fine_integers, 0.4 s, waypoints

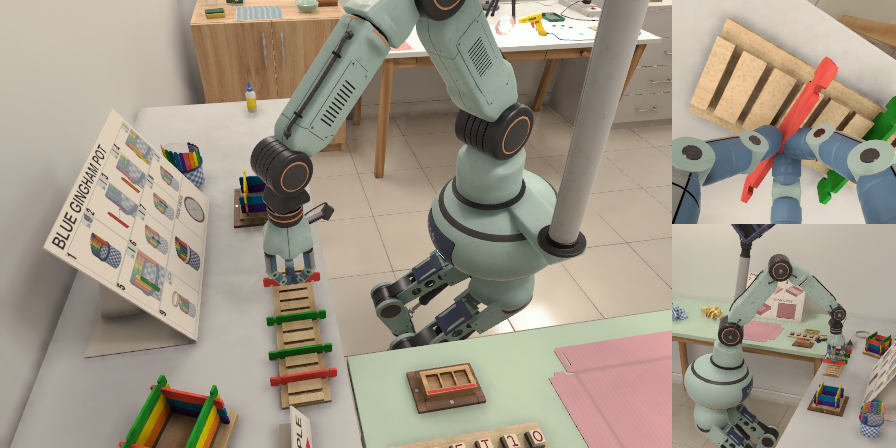R 433 166 59, 1 0 -100, 7 100 0, 0, tips 0 -9 146, 6 4 144, -4 4 146. Base. Camera 481 720 674, -18 -73 -66, -97 23 1
43316,16601,5897,1085,31316,10,0,0,-942,14555,590,437,14430,-369,412,14553,0,0,0

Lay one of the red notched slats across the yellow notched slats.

45127,14838,12600,1033,29457,1077,3326,0,1708,12701,-2399,-1361,11675,2614,-1508,11468,-18,-7,0
